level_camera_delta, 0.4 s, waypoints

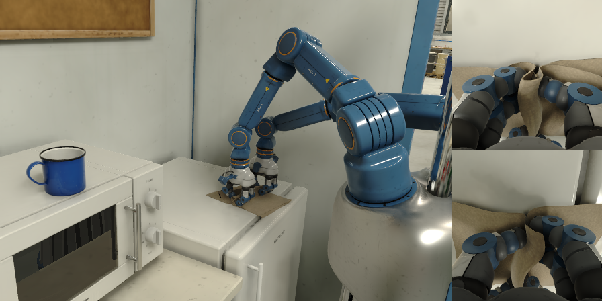R 149 554 1303, -3 100 -5, 76 -1 -65, 1, tips 0 -11 110, 16 13 113, -15 11 113. L 70 556 1213, 4 100 3, -76 1 65, 6, tips 0 21 111, 14 -9 112, -15 -7 112. Camera 1426, 1 31 95, 100 -5 0

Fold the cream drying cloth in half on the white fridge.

R500502500500500500499t500505497i500494498m500494498 L499500500500500500494t500492497i501507497m500509498
